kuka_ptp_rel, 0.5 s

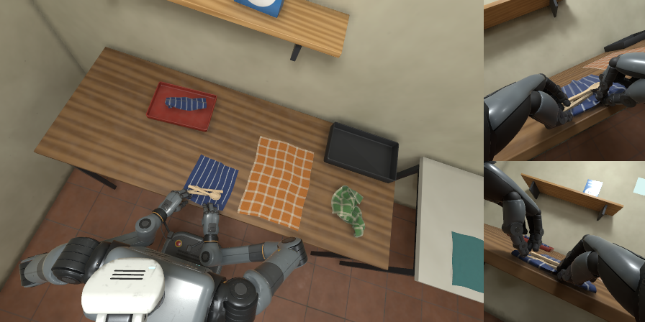R joints 45 44 -122 113 -63 -92 142, 351 -17 22, 65 39 -65, 70 2 72, 0, tips 15 38 125, 24 50 125, 6 50 125, -14 42 56. L joints -27 48 -48 130 -57 -35 95, 351 74 38, 40 -33 -86, -90 5 -43, 10, tips 17 -34 124, 25 -61 125, 6 -60 125, -13 -40 66. Torso joints 705. Base. Camera 201 -104 1146, 35 0 -94, 30 -95 11

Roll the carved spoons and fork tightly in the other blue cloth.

L: PTP_REL {A1 9.91, A2 2.13, A3 -4.12, A4 6.09, A5 23.83, A6 -13.11, A7 -13.59}
L: GRIP(21.8)
L: SET_thumb({thumb_x 0.0, thumb_y 1.0, thumb_z -0.2})
L: SET_middle({middle_x 0.0, middle_y -1.2, middle_z -0.1})
